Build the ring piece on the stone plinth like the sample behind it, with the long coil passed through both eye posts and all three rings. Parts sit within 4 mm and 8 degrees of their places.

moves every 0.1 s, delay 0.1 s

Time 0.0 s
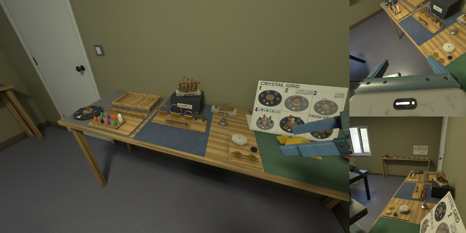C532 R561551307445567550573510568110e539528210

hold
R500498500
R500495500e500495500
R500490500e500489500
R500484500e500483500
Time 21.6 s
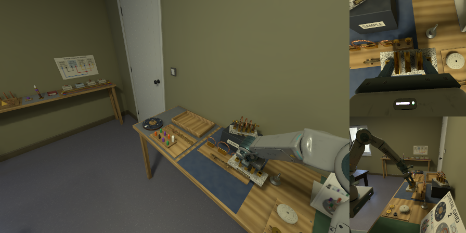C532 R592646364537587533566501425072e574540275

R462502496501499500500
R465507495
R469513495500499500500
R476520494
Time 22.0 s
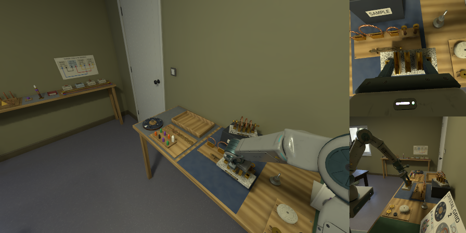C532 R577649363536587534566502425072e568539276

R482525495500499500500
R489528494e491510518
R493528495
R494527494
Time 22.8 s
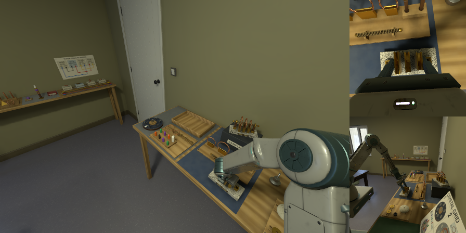C532 R569671359536587534567501426072e563547289

R499506499500500500516
R500506499
hold
hold
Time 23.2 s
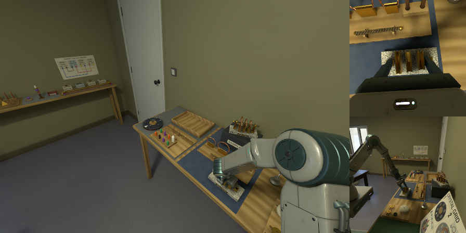C532 R569672360536586535567501426087e562548292

hold
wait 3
R501497496
R499488494499500500497
R498476493500497500500
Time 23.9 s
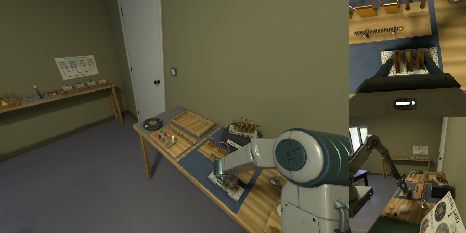C532 R569672360536587535567501426088e562548291

R499469495501493500489
R508476499501488499500
R517487504501484498490
R521497507502482498500
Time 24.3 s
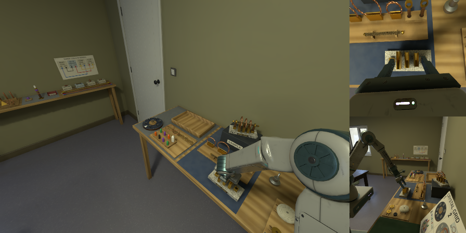C532 R569662358534586539574501433074e563541282

R522500508502481499491
R522501508502481499500
R523501508502480499492
R522501507502480499500
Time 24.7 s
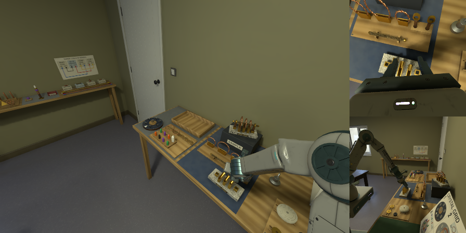C532 R578661361524584549589501454055e567541279

R522501507503481499494
R522501508503481499500
R522501508503480500496
R521501508503480500500
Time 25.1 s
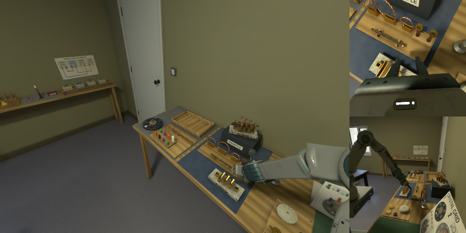C532 R587661364511582556598501480041e581544277

R521501507503481500497
R521501507503481500500
R521501507503480500500
R521502507503480501500
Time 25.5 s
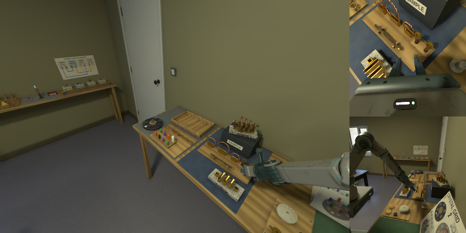C532 R596662368494580560600501508034e598550272

R521502506502480501497
R521501506502481501500
R521501506502481501500
R521501506503481502500
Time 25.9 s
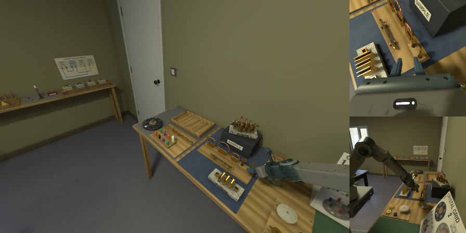C532 R604662370477577559593501536031e609558270

R521501506503481502500
R519501505502482502500
R517501504501484501500
R512501503501488501500
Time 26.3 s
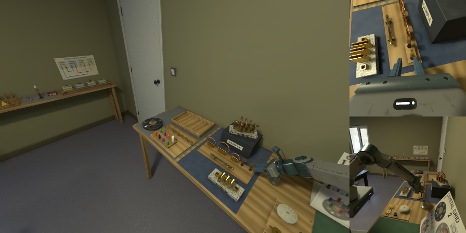C532 R613662373460574553581501559031e618568271

R508500502501492501500
R504500501
hold
hold
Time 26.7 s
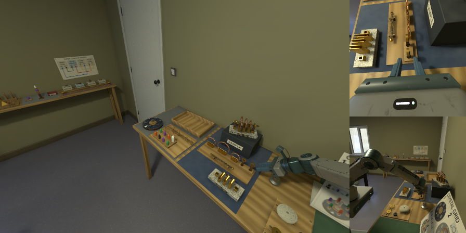C532 R617663374452573548572501569031e620574273

hold
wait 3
R496504504501500500496
R492509509501500500495
R489514512501501500500
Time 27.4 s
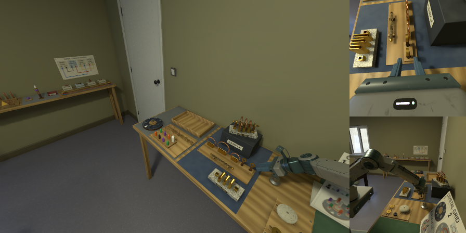C532 R617663374452573549572501569027e620574274

R490514512
R491512509
R494509507
R496506504
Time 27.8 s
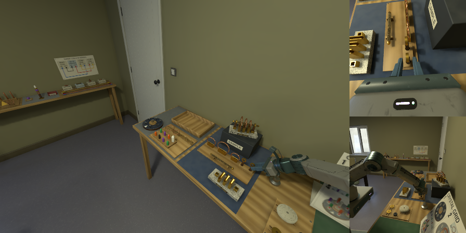C532 R612668379453573550573501568026e620578278

hold
hold
R501499499500500500474
hold
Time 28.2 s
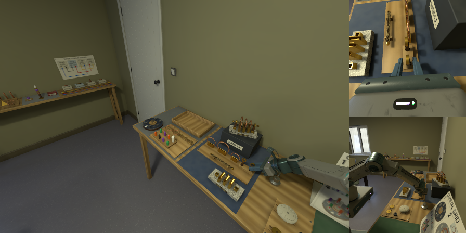C532 R611670380453573550573501568026e620579279

hold
hold
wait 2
R499492500
R499483500
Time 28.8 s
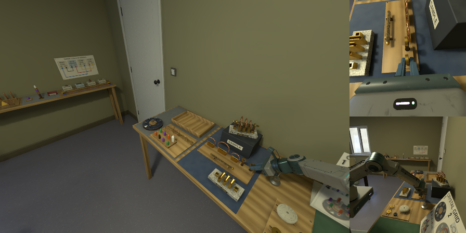C532 R612670380453573550573501568011e620579279

R497472498500503500500
R494468496500508500500
R490471493500513500500
R488480491500516500500
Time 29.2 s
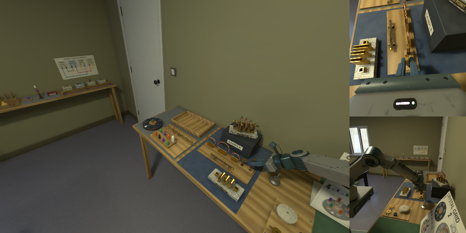C532 R610659379457573553578500563011e617571276

R487488489500518500500
R487491488500519500500
R486491488500519500500
R486492488500519500500
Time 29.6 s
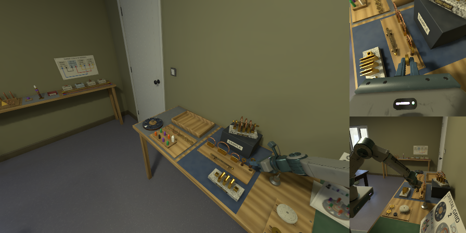C532 R605653374472573562591501541011e611558269

R486493489500519500500
R486495488500519499500
R487496488500519499500
R487497487500519500500
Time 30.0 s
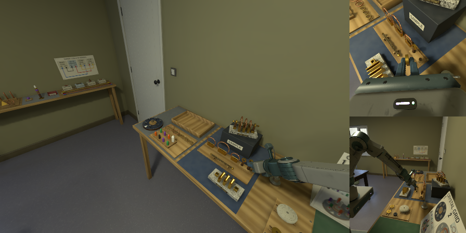C532 R599651369490573568599500515011e604550263

R487498487500519500500e484488497
R486499487500519500500
R485500487500519500500
R486500487500520500500
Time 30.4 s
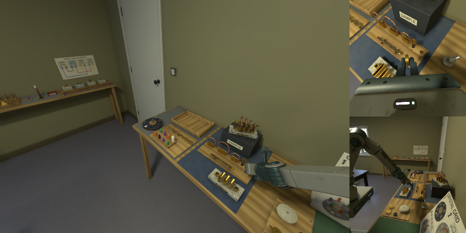C532 R593650364508573568599500487011e599545262

R487501487500520500500
R487502486500519500500
R487503486499519500500
R487503486499519500500
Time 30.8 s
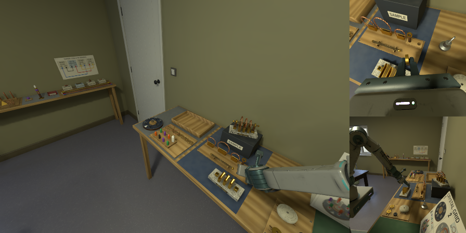C532 R588651358527573563592501461011e591542264

R486503486500519500500
R486504485500519500500
R487504486500518500500
R488504488500516500500
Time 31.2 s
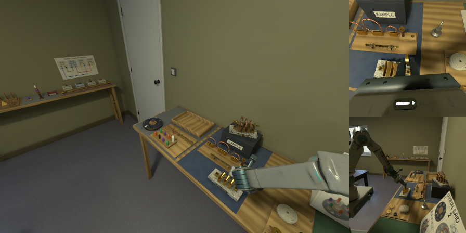C532 R582652352542573553578500437011e585541270

R491503491500512500500
R495501494500507500500
R498500497500504500500
hold
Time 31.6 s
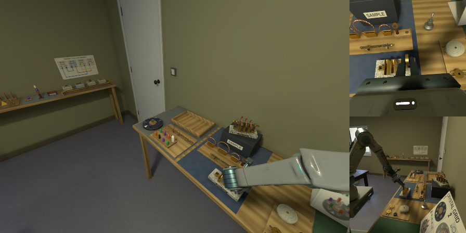C532 R579653348550573546568500426011e582542274

hold
hold
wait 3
R500508500
R500516500500500501500
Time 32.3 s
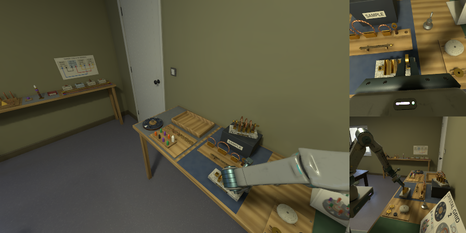C532 R579653348550573546567500426011e581542274

R500520500
R500519500
R499514500501499500500
R499510500
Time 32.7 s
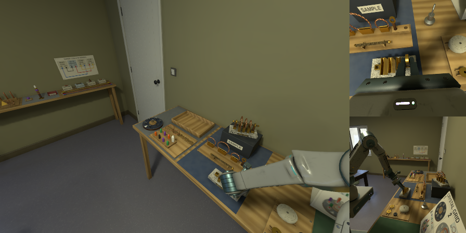C532 R579661348550574546567501426011e584547280

R500507500500500500500
R500506499
R501505499
hold
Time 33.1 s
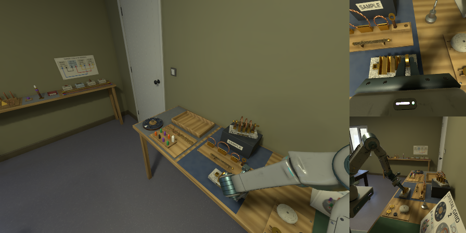C532 R579664348550573546567501426011e586549282

hold
hold
R500503499
R500505499
R500507500
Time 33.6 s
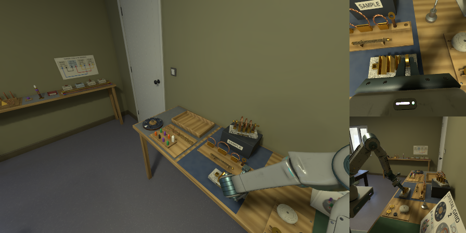C532 R579664349549573547567502426011e586550283

R500507500
R500505500
R500502500500500500510
R500501499500500500507
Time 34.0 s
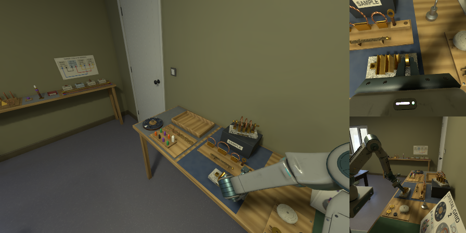C532 R579667349550573546567501426011e587552285

hold
R500500500
hold
hold
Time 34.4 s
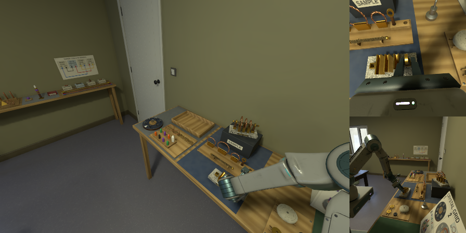C532 R579667348550573546567501426018e587552285

hold
R497492497
R495484495
R492473493500497500500e491478476
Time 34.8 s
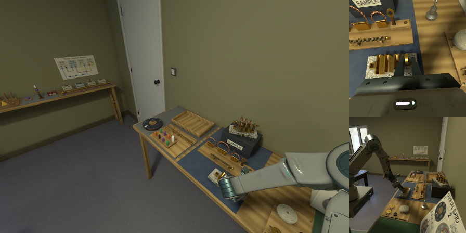C532 R578666348550573546567501426018e586551284

R492468494500493500503
R498469500500488500500
R503476506500484500500
R506483511500482501500
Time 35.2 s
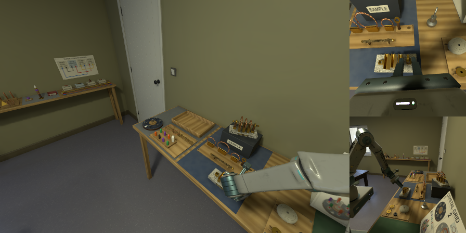C532 R576655346545573551574501433021e582542273

R508486512500481500504
R508487512500480500500
R509488512500480500500
R510491513500481500500
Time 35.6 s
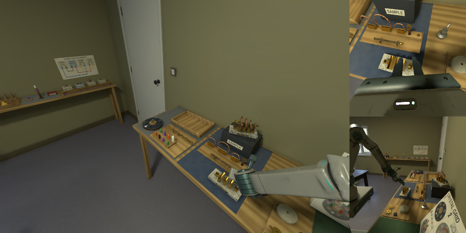C532 R579648351530573561589501455025e582537263

R510494514500481500503
R511497516500480501500
R513499516500480501500
R515501516500481500500
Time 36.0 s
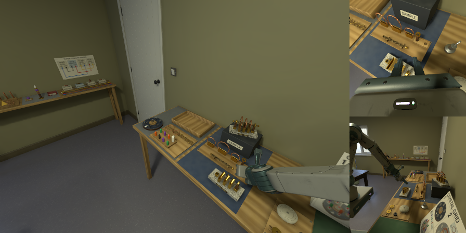C532 R583645357512573567598501481028e587538258

R515504517500481500500
R515506518500480500500
R516508518500480500500
R518509518500481500500
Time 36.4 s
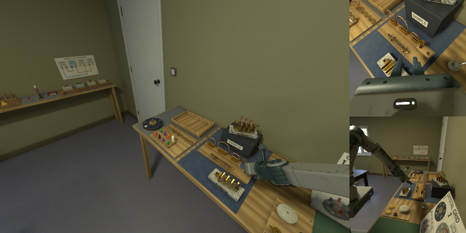C532 R589646364493573568600501509028e597543259

R518510519500481500503
R518512520500481501500
R518513520500480501500
R519515520500480500500
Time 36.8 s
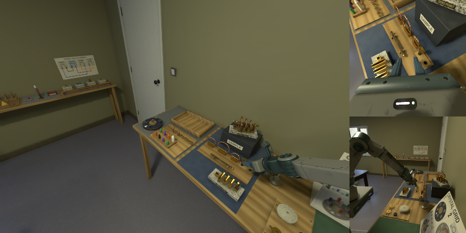C532 R596651372475573563593502535031e606552266

R520515519500481500500
R519515518500483500500
R517513516501485500500
R512510512501488500500
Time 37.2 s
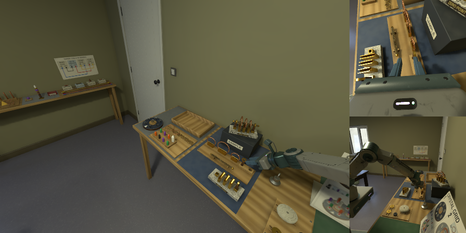C532 R604657380459573554580502559031e614566275

R508506508500492500500
R504503504
hold
hold
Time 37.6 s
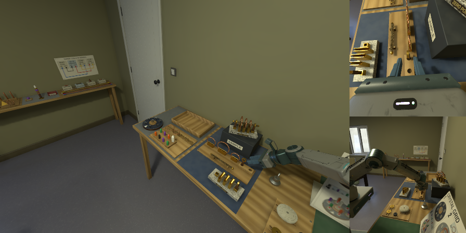C532 R608660384452573548572502569031e616574280

hold
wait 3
R498504502500500500497
R495509505501500500495
R492514508
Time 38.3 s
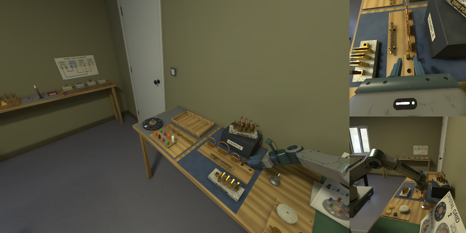C532 R608660384452573549573502569030e616574280

R491516508501501501500
R492514508
R493512507
R495509506
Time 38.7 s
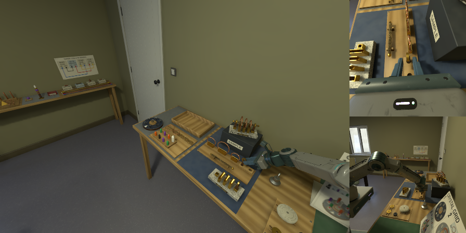C532 R604666387452572550573501568026e617578283

R495507505
hold
hold
hold
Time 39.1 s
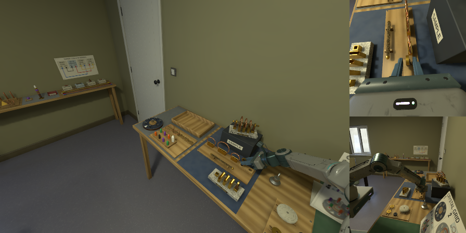C532 R602669389452572550573501568026e616581285

R500500500500500500474
hold
hold
hold
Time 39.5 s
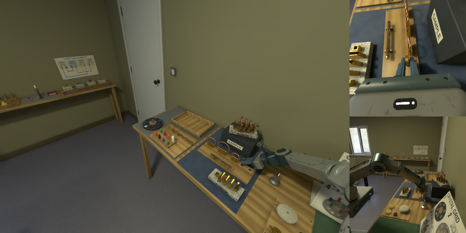C532 R602669389452572550573501568011e616581286

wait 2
R500492500
R500483499
R496471497500502499500
R491464495500506500500
R482466491500511500500
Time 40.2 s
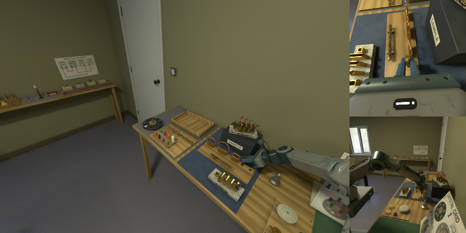C532 R602663389453572550574501567011e614576284

R474473486500516500500
R469479483500518500500
R469481482500519500500
R470483482500519500500
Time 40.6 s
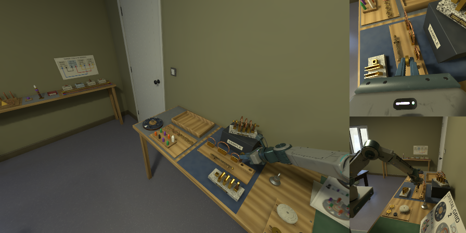C532 R593651384464572559586501551011e607559276

R470484483500520500500
R472486484499520500500
R474489486499519500500
R477492489500519499500
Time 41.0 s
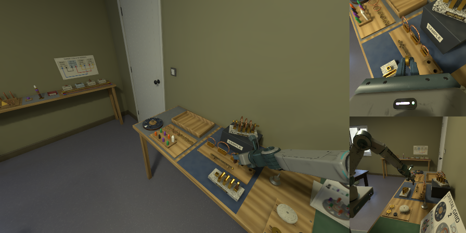C532 R580645377482573566597502525011e594546269

R479494490500519499500
R481496492500519500500
R483498494500520500500e457488505
R485501495500520500500e459491508
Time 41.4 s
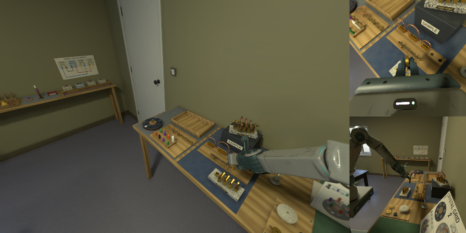C532 R572642372500573568600501499011e579538268

R486502496500519500500e465495509
R488504497500519500500e475500511
R490506498500520500500
R490508499499520500500
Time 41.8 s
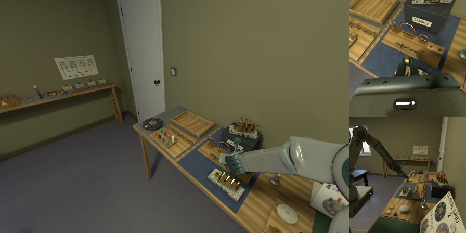C532 R566643370519573566596501471011e565536272

R490509500499519500500
R492510501500519500500
R493511501500519500500
R493511501500518500500
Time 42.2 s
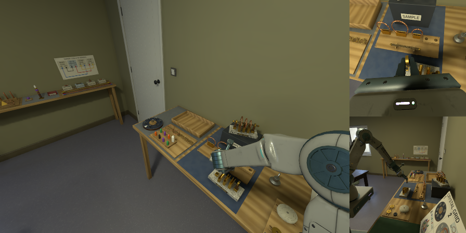C532 R562647370536574557584501446011e560539279

R494510501500516500500
R496507501500512500500
R498505501500508500500
hold
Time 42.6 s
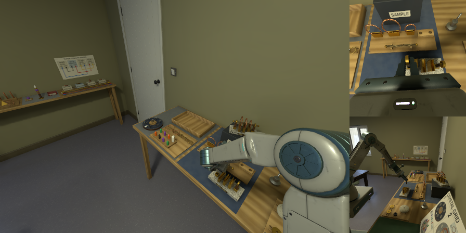C532 R560651370548574547570501428011e558544286

hold
hold
hold
R499500500
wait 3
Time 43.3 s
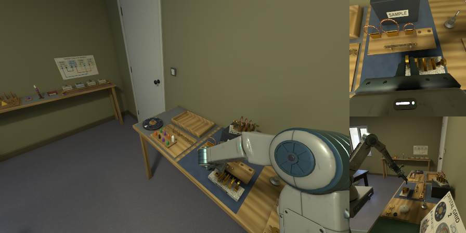C532 R559652370550574546567501426011e557545288

R500508500501500500500
R500516500
R500522500501500500500
R500522500
